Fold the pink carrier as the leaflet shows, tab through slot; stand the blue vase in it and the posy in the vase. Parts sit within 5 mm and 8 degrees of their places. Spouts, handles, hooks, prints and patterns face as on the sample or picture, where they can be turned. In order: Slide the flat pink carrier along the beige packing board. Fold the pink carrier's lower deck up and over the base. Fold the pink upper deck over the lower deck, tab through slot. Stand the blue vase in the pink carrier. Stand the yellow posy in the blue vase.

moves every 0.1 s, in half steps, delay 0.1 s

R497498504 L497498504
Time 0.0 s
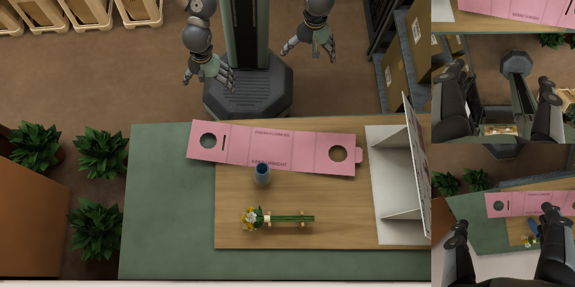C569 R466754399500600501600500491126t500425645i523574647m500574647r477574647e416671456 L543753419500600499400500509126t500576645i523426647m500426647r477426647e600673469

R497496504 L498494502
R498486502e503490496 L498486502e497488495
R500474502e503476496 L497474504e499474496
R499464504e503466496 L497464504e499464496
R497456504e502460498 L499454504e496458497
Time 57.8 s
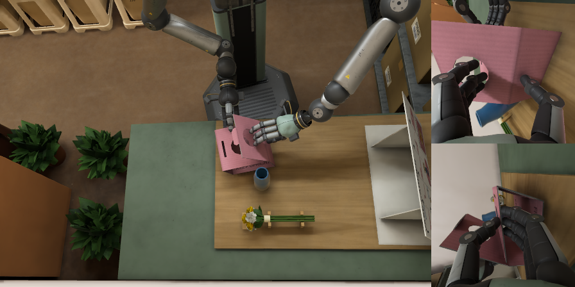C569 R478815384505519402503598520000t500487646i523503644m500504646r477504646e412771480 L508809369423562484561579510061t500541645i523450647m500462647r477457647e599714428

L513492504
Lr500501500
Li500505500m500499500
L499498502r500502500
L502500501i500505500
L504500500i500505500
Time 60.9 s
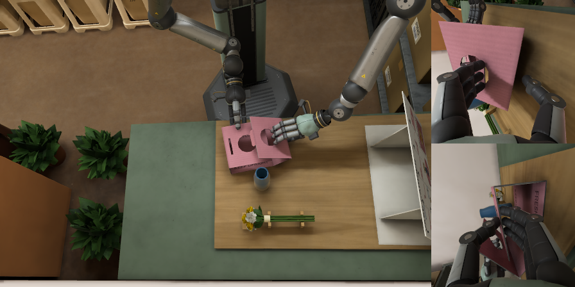C569 R484816387505520402503598520000t500487646i523502644m500504646r477505646e418772481 L524819373422561484560579511070t500544645i523460647m500457647r477458647e606718434

R499500502 L480494499501498494500
L469488496501500489500i500495500r500504499
R499500502498500499500 L465484494502500487500i500495500
R499502502 L462482495502498487500
L462484495502498487500i500499500
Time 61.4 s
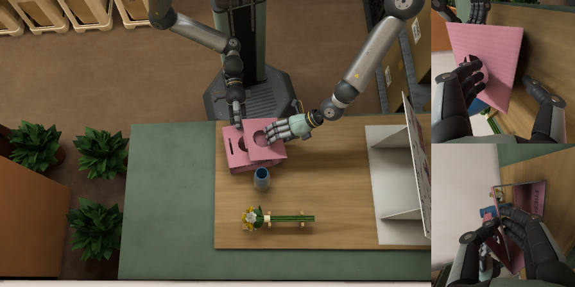C569 R484816386505519402503598519000t500487646i523502644m500504646r477505646e418772481 L518817372428567485566574512070t500544645i523455647m500457647r477460646e603715431

L462486495503500488500i500502499r500501500
L464486496503500488500
L472488498503500490500i500502500r500499501
L485494499
Lr500499501
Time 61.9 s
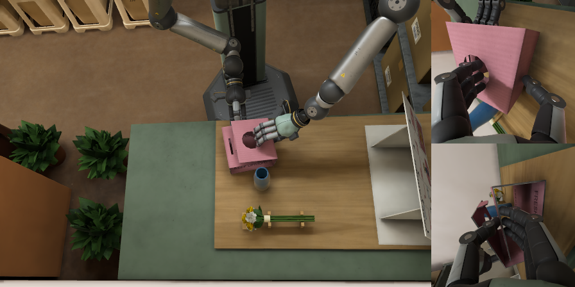C569 R484817386505519402503598519000t500487646i523501644m500504646r477506647e419773481 L510814371434574486573567513070t500544645i523457646m500457647r477459646e597711426

Ri500496498r500495498 Lr500499500
hold
Lr500499500
hold
R496500503
hold
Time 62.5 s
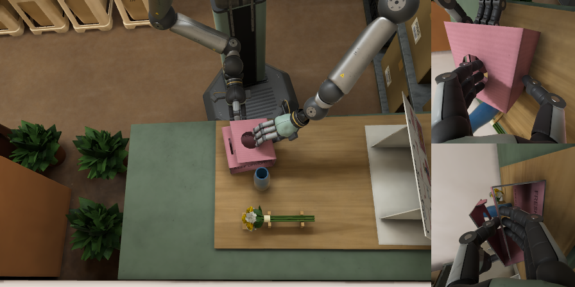C569 R484817386505519402503598519000t500487646i523501644m500504646r477506647e419773481 L510814371434574486573567514070t500544645i523457647m500457647r477457647e597711425

hold
hold
L497498501
Rt500507497i500497499r500496498 L493498501
Rt500503499i500499499m500499499r500499499 L491496500
Rt500499500i500501500m500501500r500501500 L491498500
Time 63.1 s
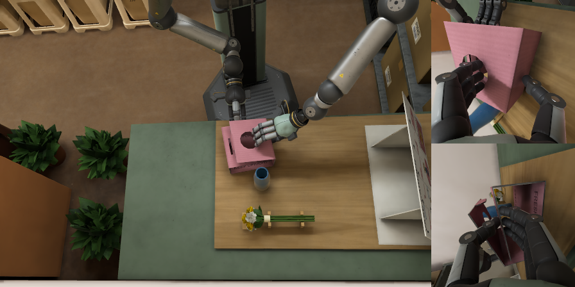C569 R484817387505519402503598519000t500487646i523501644m500504646r477506647e418772481 L509814371434574486573567514070t500544645i523457647m500457647r477457647e596711425

hold
R498498504t500499500i500501500m500501500r500501500
R497498512i500501500m500502500r500501500
R496498522t500497499i500503500m500504500r500503500
R494500530t500495499i500508501m500508500r500508500 L499498502
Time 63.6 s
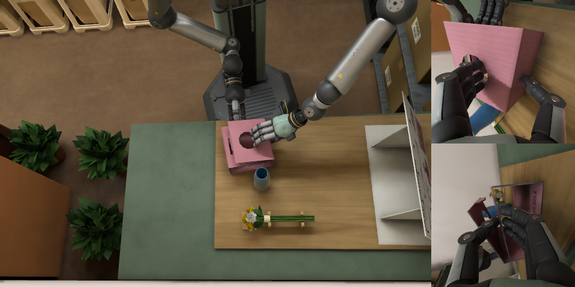C569 R484817388505519402503598519004t500484646i523503644m500506646r477508647e418772482 L508814370434574486573567514070t500544645i523457647m500457647r477457647e596711425

R494500535i500509502m500508501r500507500
R493498543t500497498i500508502
R493498548t500500499i500506502
R495498533t500502500
Rt500503500m500501500
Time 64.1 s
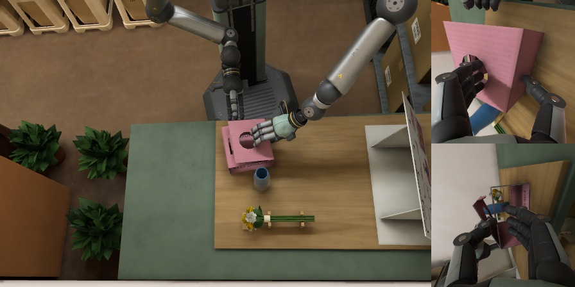C569 R482817399505519402503598519016t500480645i523513646m500514646r477515647e416771488 L508813370434574486573567514070t500544645i523457647m500457647r477457647e596711425

hold
Rt500502500
hold
hold
L496500503500500496500
L493500501500500491500
